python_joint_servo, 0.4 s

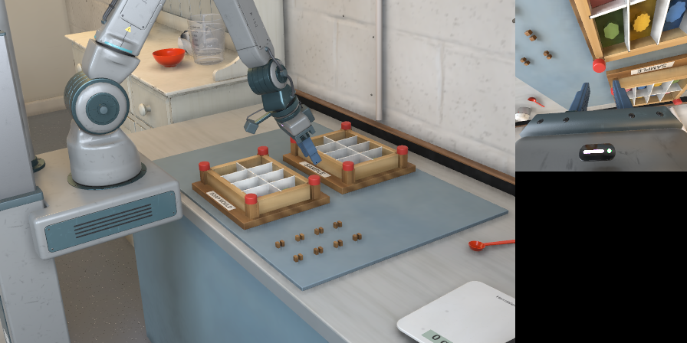R joints 7 28 -8 133 -42 -9 40, 509 -106 136, 44 -7 -90, 19 98 2, 40. Torso joints 549. Base. Camera -344 -1343 742, 46 80 -39, 85 -52 -5
arm.servo_j([0.124, 0.485, -0.143, 2.315, -0.725, -0.149, 0.705])
arm.gripper.move(0.040)
torso.move(0.549)
base.move(0.000, 0.000, 0.000)

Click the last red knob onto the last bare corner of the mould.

arm.servo_j([0.653, 0.456, 0.468, 2.224, -0.775, 0.247, 0.686])
